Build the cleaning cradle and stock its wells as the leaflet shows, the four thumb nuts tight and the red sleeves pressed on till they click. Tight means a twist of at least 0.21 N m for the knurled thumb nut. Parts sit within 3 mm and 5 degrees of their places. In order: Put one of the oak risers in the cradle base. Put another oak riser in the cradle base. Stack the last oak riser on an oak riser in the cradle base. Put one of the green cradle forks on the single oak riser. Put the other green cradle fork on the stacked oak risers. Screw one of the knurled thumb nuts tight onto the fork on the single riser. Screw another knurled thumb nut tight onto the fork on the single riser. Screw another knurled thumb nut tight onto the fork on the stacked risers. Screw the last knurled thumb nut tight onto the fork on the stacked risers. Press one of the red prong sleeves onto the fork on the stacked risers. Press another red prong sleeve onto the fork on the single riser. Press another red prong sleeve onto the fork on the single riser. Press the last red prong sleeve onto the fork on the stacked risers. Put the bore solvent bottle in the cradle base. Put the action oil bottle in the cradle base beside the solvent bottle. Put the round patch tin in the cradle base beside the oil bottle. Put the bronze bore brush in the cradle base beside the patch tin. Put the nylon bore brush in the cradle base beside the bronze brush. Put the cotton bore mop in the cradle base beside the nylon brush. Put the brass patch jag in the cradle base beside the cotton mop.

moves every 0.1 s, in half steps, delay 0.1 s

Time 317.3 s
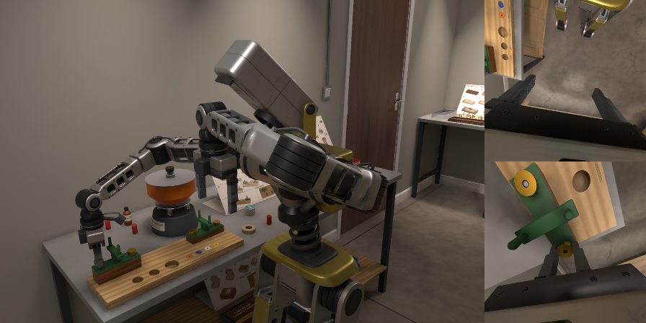C518 R380670517500600499545499411027e425592568 L482598466500600500567500425110e522552406

R500508500500504500500
R500506500502522500500
R500502500502546500500
R500498500500572500500e500494500
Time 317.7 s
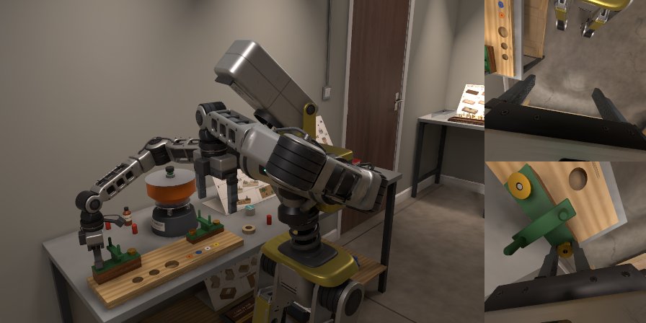C518 R380672517500600500529500404027e425592568 L482598466500600500567500425110e522552406

R500498500500592500500
R500498500500602500500
R500498500500604500500
R500498500500604500500
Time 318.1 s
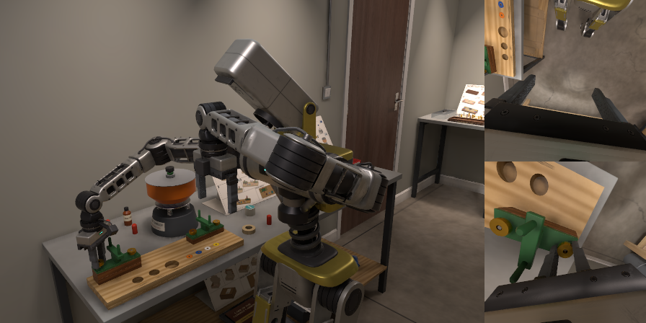C518 R380672517500600500467500406027e425592568 L482598466500600500567500425110e522552406

R500498500500604500500e498496498
R500498500500604500500
R500498500500604500500
R502498500500604500500
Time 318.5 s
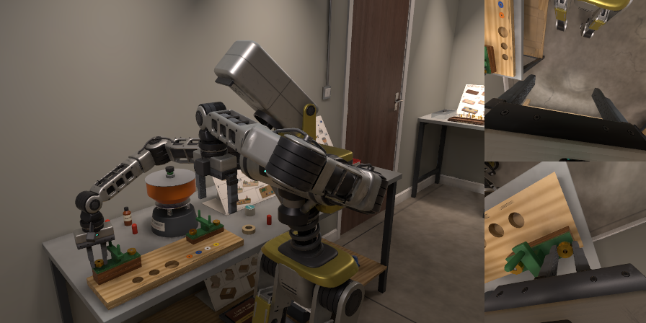C518 R380672517500600500406500466027e425592568 L482598466500600500567500425110e522552406

R502498500500600500500
R502498500500582500500e500494500
R502498500500560500500
R502498500500532500500
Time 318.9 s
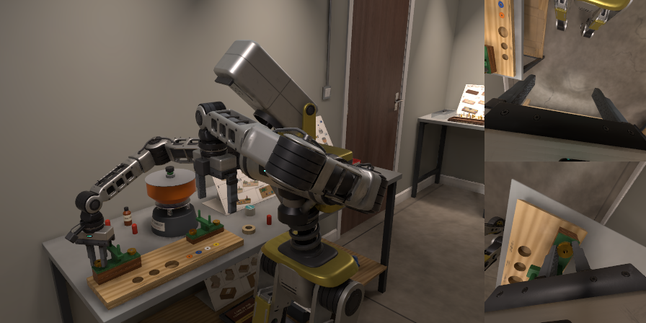C518 R380672517500600500403500522027e425592568 L482598466500600500567500425110e522552406

hold
hold
R502500500500500500512
hold
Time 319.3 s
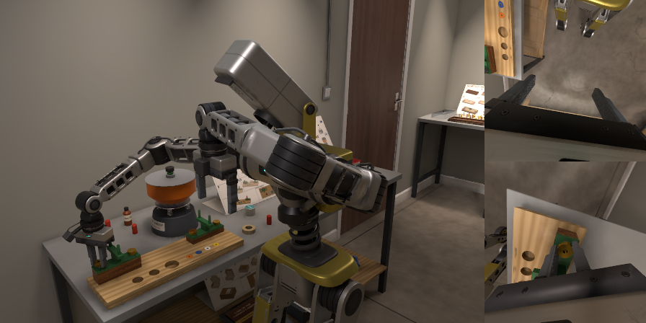C518 R380672517500600500405500531027e425592567 L482598466500600500567500425110e522552406

hold
hold
R498500500500494500500
R500500500500470500500
